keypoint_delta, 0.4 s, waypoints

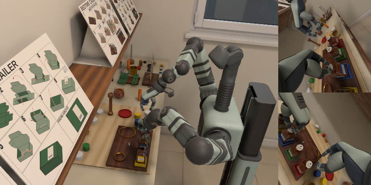R 84 796 1201, 0 100 -1, -99 0 -13, 15, tips 13 20 104, 13 58 105, 5 37 62, -8 34 55. L 73 846 1058, -8 100 2, 37 5 -93, 3, tips 12 -27 104, 15 -48 106, 5 -38 53, -8 -36 47. Base. Camera 977, 3 51 86, 100 -6 0

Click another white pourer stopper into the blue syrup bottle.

R500500500505500500496500499t500500500i500500500m500500500r500500500 L500506500502501497499500505t501504500i499493499m500501507r500503506 B500500500
